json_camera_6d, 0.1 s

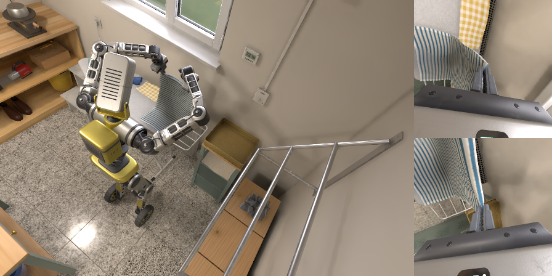R -93 -309 1426, 6 27 96, 57 -80 19, 4. L -293 -440 1476, 6 27 96, 58 -79 19, 4. Base. Camera 2195, 18 -57 -80
{"right": {"position": [-0.093, -0.309, 1.426], "rotation": [-0.817, -0.540, 0.203, 0.574, -0.796, 0.191], "gripper": 0.004}, "left": {"position": [-0.293, -0.440, 1.476], "rotation": [-0.815, -0.544, 0.202, 0.577, -0.794, 0.190], "gripper": 0.004}, "base": [0.000, 0.000, 0.000]}

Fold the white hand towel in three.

{"right": {"position": [-0.083, -0.309, 1.464], "rotation": [-0.817, -0.540, 0.204, 0.572, -0.803, 0.166], "gripper": 0.004}, "left": {"position": [-0.283, -0.441, 1.512], "rotation": [-0.815, -0.543, 0.202, 0.575, -0.801, 0.165], "gripper": 0.004}, "base": [0.000, 0.000, 0.000]}
